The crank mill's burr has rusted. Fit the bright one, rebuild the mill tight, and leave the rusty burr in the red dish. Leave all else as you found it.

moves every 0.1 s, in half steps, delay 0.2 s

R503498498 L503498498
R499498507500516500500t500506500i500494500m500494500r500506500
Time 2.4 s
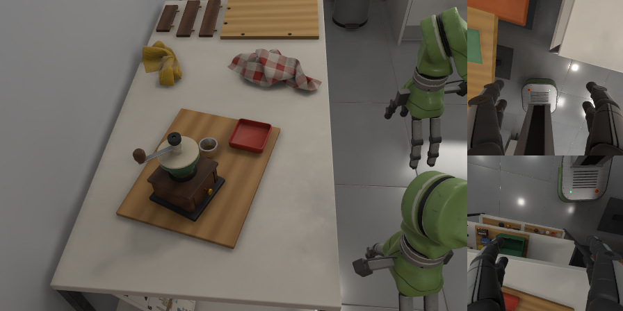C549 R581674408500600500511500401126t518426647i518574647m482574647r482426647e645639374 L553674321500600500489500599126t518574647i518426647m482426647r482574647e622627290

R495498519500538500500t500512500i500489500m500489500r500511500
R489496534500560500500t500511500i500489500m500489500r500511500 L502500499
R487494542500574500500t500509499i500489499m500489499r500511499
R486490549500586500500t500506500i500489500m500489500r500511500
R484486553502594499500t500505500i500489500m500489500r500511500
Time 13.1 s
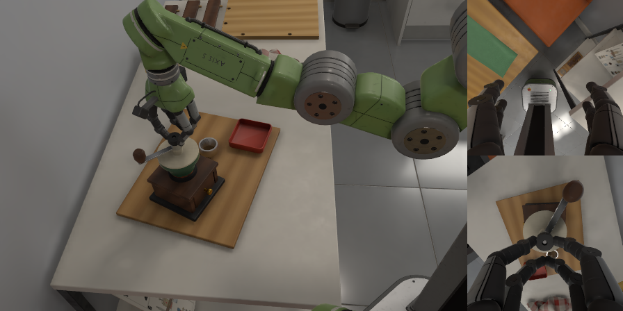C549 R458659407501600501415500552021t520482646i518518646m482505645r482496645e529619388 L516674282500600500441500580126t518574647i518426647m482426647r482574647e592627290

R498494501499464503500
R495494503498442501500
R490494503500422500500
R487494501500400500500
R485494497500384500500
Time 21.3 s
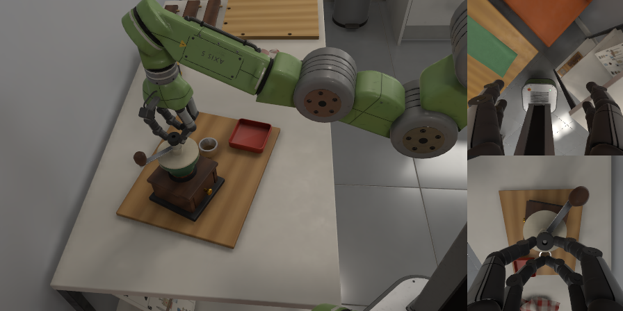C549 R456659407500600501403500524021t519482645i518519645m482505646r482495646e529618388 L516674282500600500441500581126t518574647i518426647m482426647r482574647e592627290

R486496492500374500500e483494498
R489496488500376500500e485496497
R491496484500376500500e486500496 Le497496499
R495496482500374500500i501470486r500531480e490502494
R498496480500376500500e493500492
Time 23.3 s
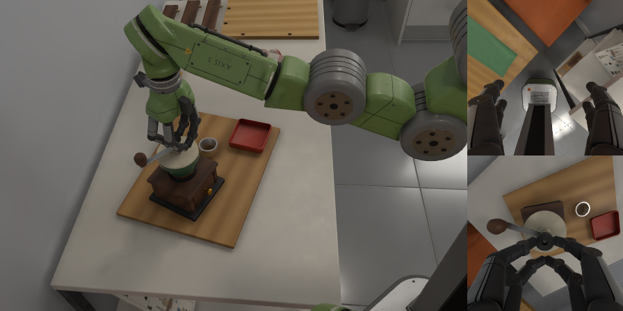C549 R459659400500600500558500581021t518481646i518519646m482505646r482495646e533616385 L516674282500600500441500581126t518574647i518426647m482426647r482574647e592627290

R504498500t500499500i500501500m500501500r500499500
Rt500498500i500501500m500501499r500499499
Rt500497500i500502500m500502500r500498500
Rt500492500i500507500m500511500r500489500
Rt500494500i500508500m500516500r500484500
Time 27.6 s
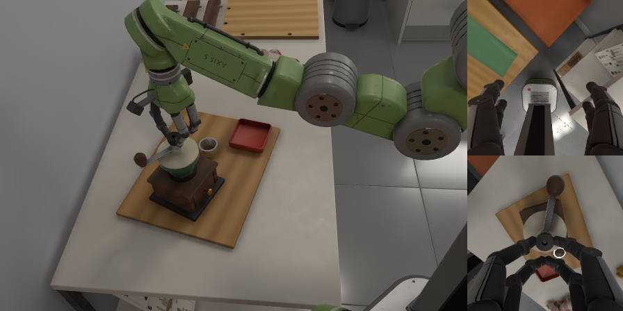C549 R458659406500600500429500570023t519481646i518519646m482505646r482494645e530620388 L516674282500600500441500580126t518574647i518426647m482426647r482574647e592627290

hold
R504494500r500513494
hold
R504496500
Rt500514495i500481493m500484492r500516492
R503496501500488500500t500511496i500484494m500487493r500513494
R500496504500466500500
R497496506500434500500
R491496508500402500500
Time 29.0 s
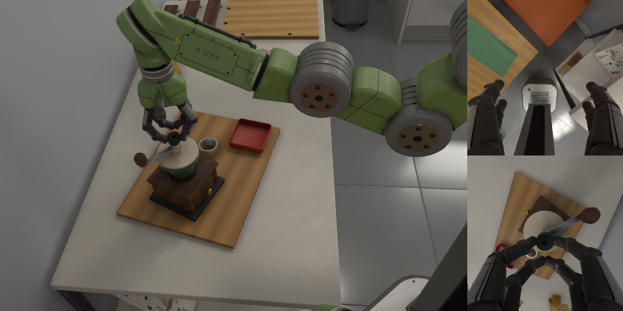C549 R454659407500600500402500479023t519481647i518519646m482505645r482494645e528615389 L516674282500600500441500581126t518574647i518426647m482426647r482574647e592627290

R491496484500374500500t500523489i500468484m500471481r500528482e490498494
R495496482500376500500e490500494
R498494480500376500500m500472482e493500492
R503494480500374500500e498500492
R507496480500374500500e500500491
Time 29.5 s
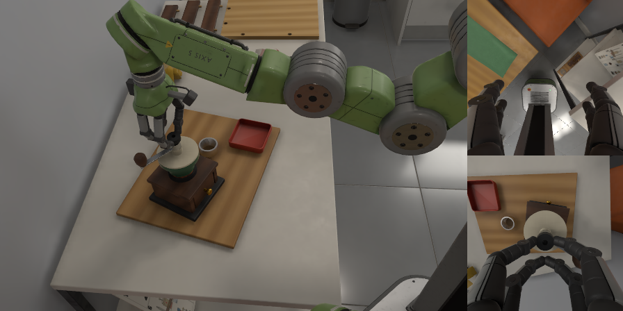C549 R451659404500600500476500403022t519482646i518519646m482504645r482494645e525614388 L516674282500600500441500581126t518574647i518426647m482426647r482574647e592627290

R511496480500376500500e502502492
R515494482500376500500e505504493
R517494486500376500500e508502493
R522496490500374500500e510502497
R524496493500374500500e511502496
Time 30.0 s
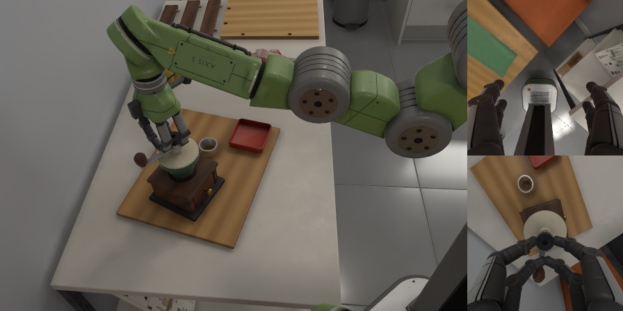C549 R452659400499600500577501436022t519482646i518519646m482504645r482494645e526615385 L516674282500600500441500581126t518574647i518426647m482426647r482574647e592627290

R524496498502374499500e511502499
R524496502502374499500e509502500
R522494506500374500500e508504502
R519494510500388500500e508498502 Le496502500
R515496510500410500500e502500503
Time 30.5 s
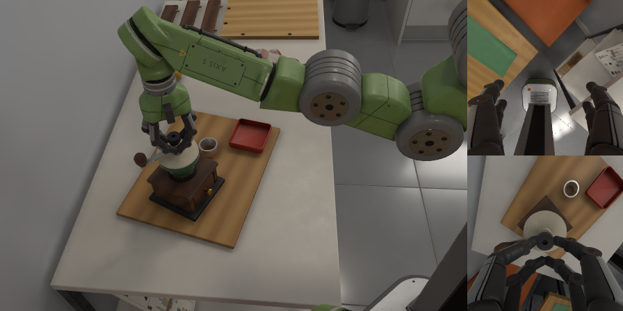C549 R457659399500600500591500542022t519482646i518519646m482504645r482494645e531616384 L516674282500600500441500580126t518574647i518426647m482426647r482574647e592627290

R511496507500434500500t500512495i500483493m500485492r500515492
R507496505500458500500t500501500i500500501m500499500r500501500
R506496503500476500500t500499500i500501500m500501500r500499500
Rt500499500i500501500m500501500r500499500
Rt500499499i500502499m500502499r500499499
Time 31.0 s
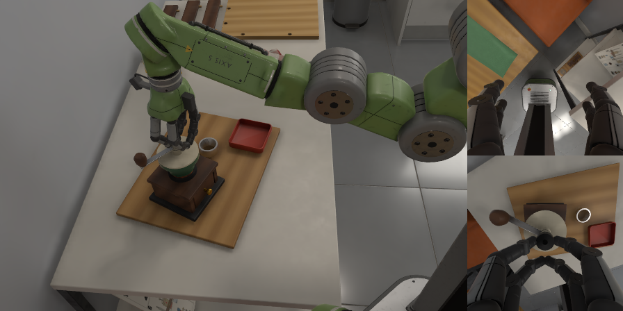C549 R459658401500600500547500588024t519480647i518521647m482505646r482493646e533616385 L516674282500600500441500581126t518574647i518426647m482426647r482574647e592628290

Rt500498499m500502499r500498499
Rt500493500i500507500m500512500r500488500
Rt500493500i500505500m500516501r500485501
Rt500496500i500502500m500515501r500486501
R503498498t500501500i500499500m500509501r500492501
Rt500503500i500498500
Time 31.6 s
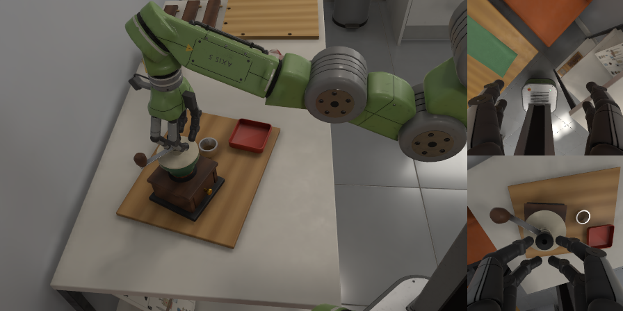C549 R459658401500600500545500589037t519473646i518526646m482515646r482484646e533615385 L516674282500600500441500581126t518574647i518426647m482426647r482574647e592628290

hold
R502498499
hold
R502498499500502500500
R503498498500514500500
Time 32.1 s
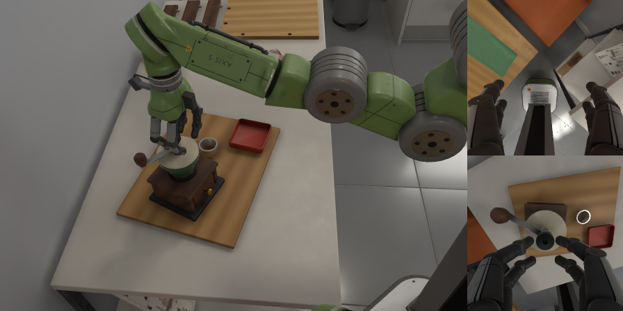C549 R459658401500600500546500589034t519475646i518525646m482524647r482476646e533615385 L516674282500600500441500581126t518574647i518426647m482426647r482574647e592628290

R502498496501530502500
R498498492501556502500
R494498490500582500500
R490498490500604500500
R488498491500616500500e479506500
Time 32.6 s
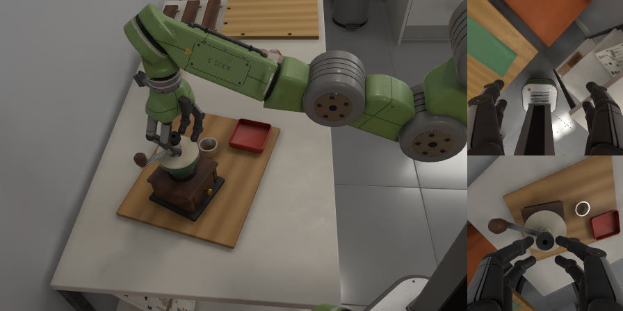C549 R458658400499600500570500572034t519475646i518524646m482524647r482476646e532617385 L516674282500600500441500581126t518574647i518426647m482426647r482574647e592628290

R485496494500620500500e479496500
R486498499500620500500e482494501
R486498503501620502500e481498504
R487496505501620502500e484496504
R489496509501620502500e485494506
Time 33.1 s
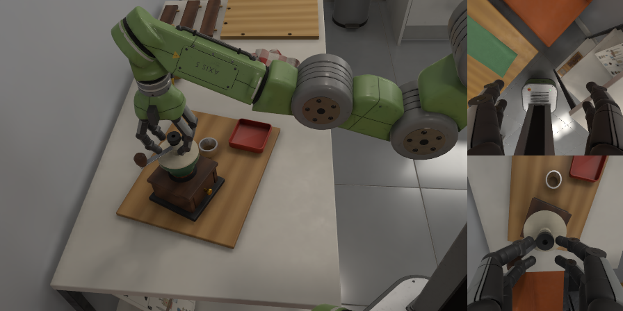C549 R454659399500600500597500476034t519475646i518524646m482524647r482476647e528618385 L516674282500600500441500581126t518574647i518426647m482426647r482574647e592628290

R492496514501620502500e486496508
R495498516498620501500e487502510 Le496498500
R498498517498622501500e492500509
R501498518500622500500e495498507
R505498518501620502500e499500507
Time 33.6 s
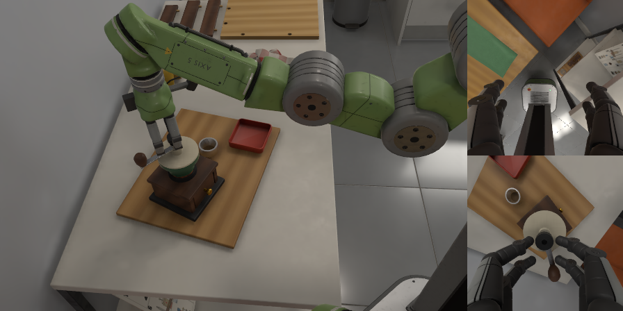C549 R451658402500600500525500403034t519475646i518524646m482524647r482476647e524617386 L516674282500600500441500581126t518574647i518426647m482426647r482574647e592628290

R512498516501620502500e504502507
R515496514500620500500t500502500i500498500m500497500r500503500e506502506
R517496513500620500500t500504500i500495500m500495500r500505500e507502505
R518498511500620500500m500495500e507504505
R520498507500620500500t500504500i500495500m500495500r500505500e510504501
